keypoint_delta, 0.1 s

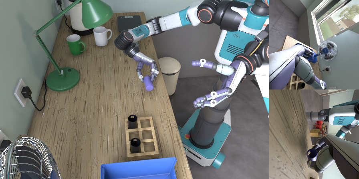R 66 680 700, 7 71 -70, 99 1 11, 31, tips 15 22 122, 21 68 123, 4 68 123, -12 62 120, -28 63 108. L 173 384 386, -100 6 7, 5 -36 93, 93, tips 15 10 122, 21 -103 119, 4 -105 123, -13 -106 119, -28 -101 98. Camera 725, 0 73 68, 100 0 0

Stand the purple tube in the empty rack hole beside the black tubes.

R490471465511505507482502499t502519495i500489498m500493498r500500500 L502500499499501501500501501
